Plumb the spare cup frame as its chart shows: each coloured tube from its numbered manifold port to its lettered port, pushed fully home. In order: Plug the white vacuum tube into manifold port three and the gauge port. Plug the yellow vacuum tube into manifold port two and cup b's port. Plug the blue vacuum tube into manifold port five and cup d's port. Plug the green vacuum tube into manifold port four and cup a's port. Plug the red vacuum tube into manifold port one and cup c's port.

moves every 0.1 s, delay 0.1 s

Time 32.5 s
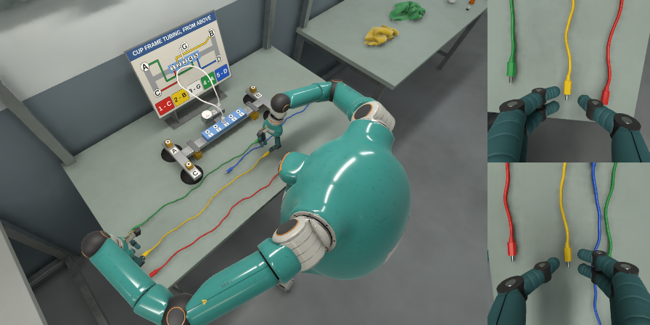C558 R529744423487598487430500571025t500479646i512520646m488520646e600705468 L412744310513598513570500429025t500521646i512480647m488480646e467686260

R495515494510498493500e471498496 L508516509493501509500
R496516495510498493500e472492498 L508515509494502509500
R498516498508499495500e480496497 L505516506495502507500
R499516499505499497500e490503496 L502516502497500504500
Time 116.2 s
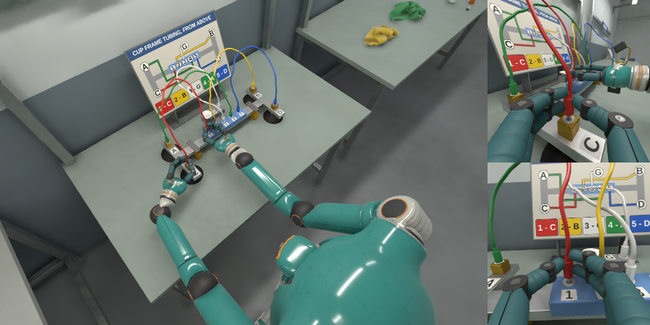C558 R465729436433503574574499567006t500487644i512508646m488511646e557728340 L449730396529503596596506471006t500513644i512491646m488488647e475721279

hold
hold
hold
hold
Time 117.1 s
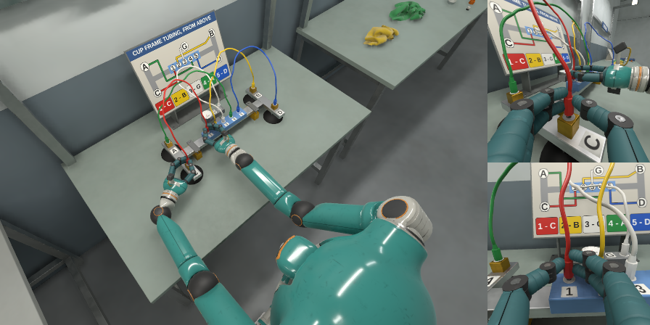C558 R465730436433503574574499567006t500487644i512508646m488511646e556727340 L449731396529503596596505471006t500513644i512491646m488488647e475720280

R499518502 L499519501
R499519502497500498500 L499520501
L499517502497500500500
hold
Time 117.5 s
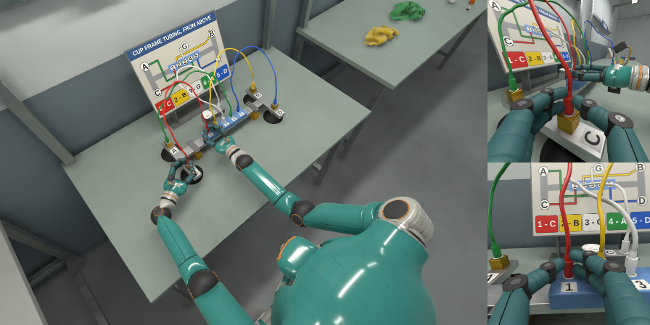C558 R465732436433503574574499567006t500487644i512508646m488511646e556727340 L449733396529503596596506471006t500513644i512491646m488488647e475719280

hold
R499508502499500499500 L499508502498500500500
R499502502t500526485i500479488m500478489 L499502502499500499500t500472484i500521489
R499500502499500499500t500519491i500486493m500485493 L499500502t500480490i500514493m500516492
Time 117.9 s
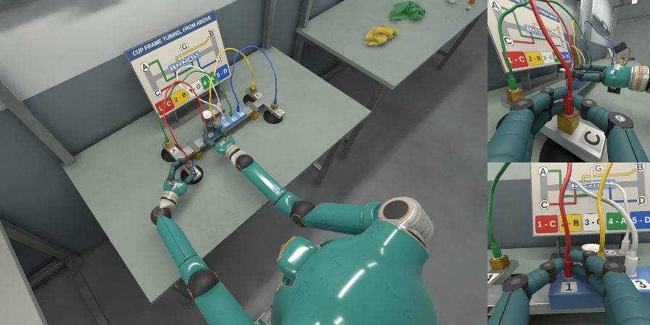C558 R465732436433502574574499567006t500487644i512508646m488511646e556727340 L449733396529503596596506471006t500513644i512491646m488488647e475720280

Rt500505498i500500498m500498498 Lt500495497i500500498m500503497
R499501501500500500500t500494501i500510500m500507500 Lt500507501i500490501m500493500
Rt500492501i500512500m500508500 Lt500509501i500489501m500492500
Rt500491502i500511501m500508501 L500501501t500509501i500490501m500492501
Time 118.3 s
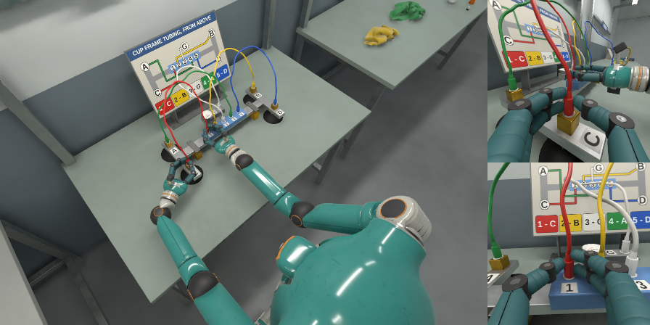C558 R465732436433503574574499568010t500486644i512511646m488514646e556728340 L449732396529503596596505471010t500514644i512488646m488486646e475721279

R500500501t500495502i500505501m500504501 Li500495500m500496500
Rt500499500 L501502499500500500500t500501500i500499500m500499500
R501502499t500501500 L500502498t500499500
R504500496i500499500m500499500 L499500494
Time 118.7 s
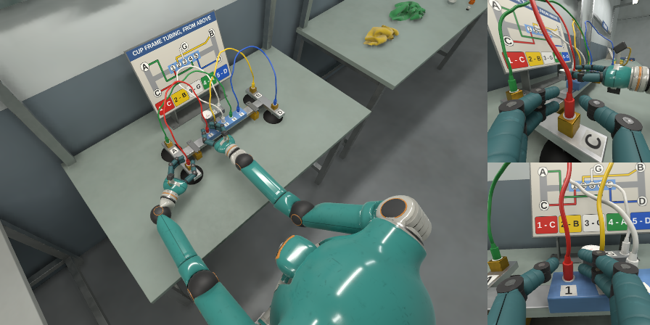C558 R464731436433503574574499567026t500478646i512521647m488521647e556728340 L449732396529503596596505471026t500523645i512479647m488480646e475721280

R508497490 L497497488t500499500
R514493483 L494492479
R518490479499500499500 L493490473
R515490483495498495500e518514494 L494492479499500500500
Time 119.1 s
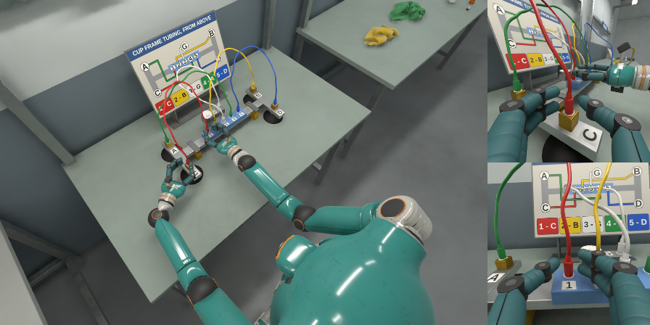C558 R468729433433503574574499567024t500479646i512520647m488520647e560732336 L447730391529503596596505471024t500521645i512480647m488480646e474725274

R510490489491496491500 L496495488497500500500
R508489493489495489500 L497497493496500501500
R508489491488494489500 L496498492496500501500
R509483487489493489500 L494497489495500501500
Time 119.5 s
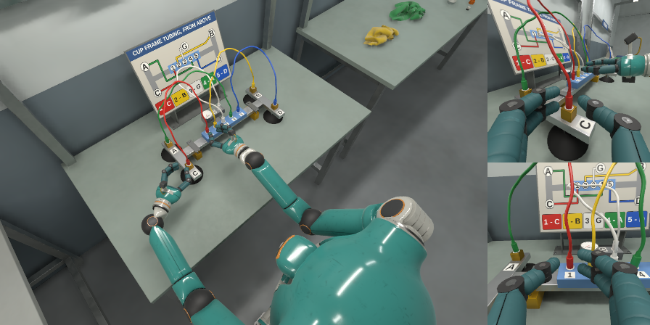C558 R473724427431519570571499571024t500479646i512520647m488520647e565736336 L445726385528507596596505471024t500521645i512480647m488480646e472727267

R512478484490491489500 L494496486494500501500
R518474481491490491500 L493494478491500501500e483498477
R522474478493490493500 L494493472489500501500
R519480482495492494500 L496494474490501500500
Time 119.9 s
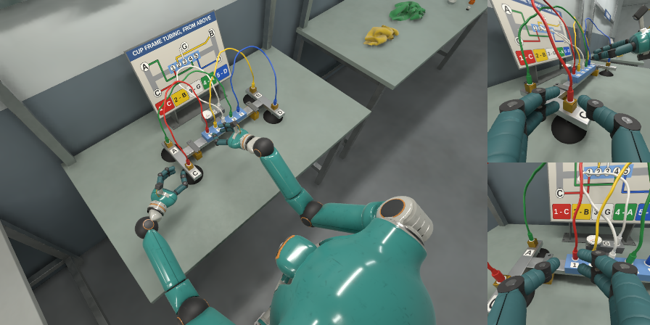C558 R479715420427539557561500579024t500479646i512520647m488520647e567734343 L442724378527517595596504472024t500521645i512480647m488480646e467727260

R513489489496494495500 L499496482493501499500
R507496496 L500499491496501499500
R502500499499499498500
hold
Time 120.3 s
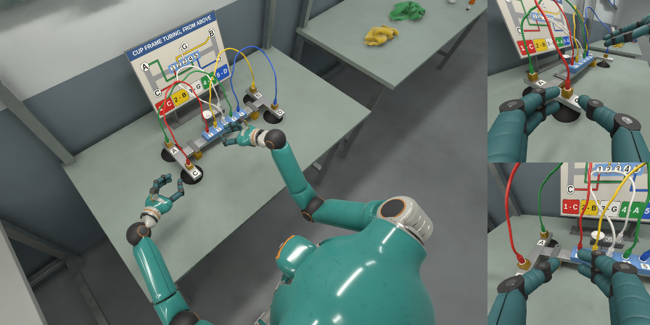C558 R485709414425546548554500584024t500479646i512520647m488520647e568733346 L441722370528527592596500471024t500521645i512480647m488480646e462726253

hold
hold
R500501501
R500502501
R500502501
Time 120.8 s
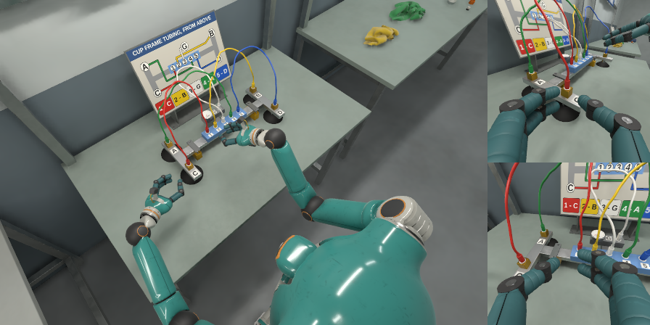C558 R485709414426547547554500584024t500479646i512520647m488520647e568732347 L441722369528527592596500471024t500521645i512480647m488480646e462726253

hold
hold
hold
hold
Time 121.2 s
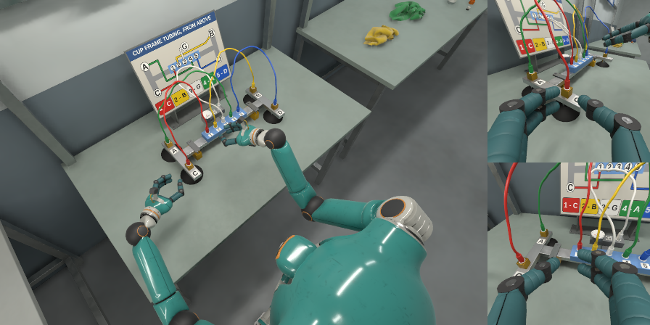C558 R485709414426547547554500584024t500479646i512520647m488520647e568732347 L441722369528527592596500471024t500521645i512480647m488480646e462726253

hold
hold
hold
hold
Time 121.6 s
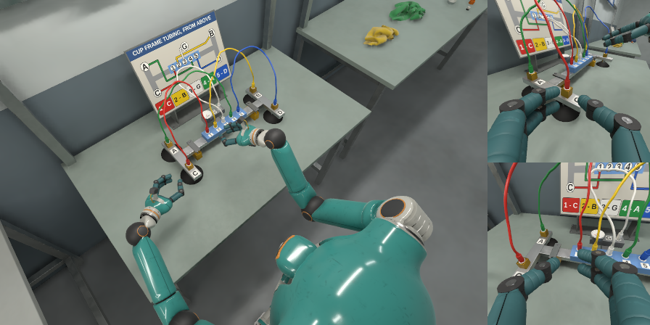C558 R485709414426547547554500584024t500479646i512520647m488520647e568732347 L441722369528527592596500471024t500521645i512480647m488480646e462726253

done
